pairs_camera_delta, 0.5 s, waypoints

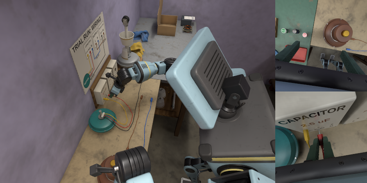R -172 22 1145, -46 53 71, 21 -71 67, 13. L -61 306 573, -23 63 74, 23 -70 67, 110. Base. Camera 922, -2 -69 -72

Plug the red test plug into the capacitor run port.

R: position x=-11 y=-1 z=+2 rotation rx=+0.3 ry=+0.1 rz=-0.1 grip=-13 | L: position x=+0 y=+0 z=+0
